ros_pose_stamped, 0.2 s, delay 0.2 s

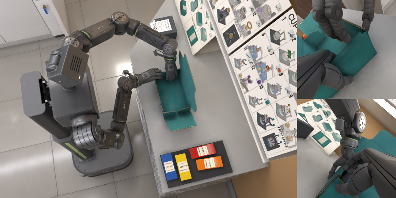R 455 101 80, 55 11 -83, 81 17 56, 33, tips 13 15 105, 18 61 105, 4 61 105, -11 62 102, -23 63 92. L 528 111 16, 0 12 -99, 13 98 12, 4, tips 13 -35 104, 18 -52 104, 4 -51 105, -10 -50 101, -23 -49 92. Base. Camera 261 -554 1534, 8 34 -94, 97 -25 -1
right_pose: {position: {x: 0.4549, y: 0.1006, z: 0.0802}, orientation: {x: 0.604, y: 0.741, z: 0.228, w: 0.185}}
right_gripper: {position: 0.0332}
right_thumb: {thumb_x: 0.0126, thumb_y: 0.0154, thumb_z: 0.1046}
right_index: {index_x: 0.0176, index_y: 0.0610, index_z: 0.1050}
right_middle: {middle_x: 0.0037, middle_y: 0.0614, middle_z: 0.1053}
right_ring: {ring_x: -0.0106, ring_y: 0.0616, ring_z: 0.1019}
right_little: {little_x: -0.0230, little_y: 0.0630, little_z: 0.0922}
left_pose: {position: {x: 0.5283, y: 0.1107, z: 0.0157}, orientation: {x: -0.064, y: -0.996, z: -0.060, w: 0.001}}
left_gripper: {position: 0.0043}
left_thumb: {thumb_x: 0.0129, thumb_y: -0.0350, thumb_z: 0.1036}
left_index: {index_x: 0.0180, index_y: -0.0522, index_z: 0.1043}
left_middle: {middle_x: 0.0038, middle_y: -0.0515, middle_z: 0.1048}
left_ring: {ring_x: -0.0103, ring_y: -0.0502, ring_z: 0.1013}
left_little: {little_x: -0.0232, little_y: -0.0492, little_z: 0.0919}
base: {forward: 0.0000, left: 0.0000, turn_left: 0.000}

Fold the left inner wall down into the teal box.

right_pose: {position: {x: 0.4649, y: 0.1000, z: 0.0783}, orientation: {x: 0.605, y: 0.743, z: 0.221, w: 0.181}}
right_gripper: {position: 0.0195}
right_thumb: {thumb_x: 0.0129, thumb_y: 0.0182, thumb_z: 0.1046}
right_middle: {middle_x: 0.0039, middle_y: 0.0612, middle_z: 0.1052}
right_ring: {ring_x: -0.0106, ring_y: 0.0613, ring_z: 0.1018}
right_little: {little_x: -0.0230, little_y: 0.0631, little_z: 0.0922}
left_pose: {position: {x: 0.5280, y: 0.1109, z: 0.0142}, orientation: {x: -0.064, y: -0.996, z: -0.061, w: 0.002}}
left_gripper: {position: 0.0000}
left_thumb: {thumb_x: 0.0158, thumb_y: -0.0546, thumb_z: 0.0938}
left_index: {index_x: 0.0173, index_y: -0.0416, index_z: 0.1006}
left_middle: {middle_x: 0.0039, middle_y: -0.0474, middle_z: 0.1039}
left_ring: {ring_x: -0.0100, ring_y: -0.0491, ring_z: 0.1007}
left_little: {little_x: -0.0231, little_y: -0.0492, little_z: 0.0919}
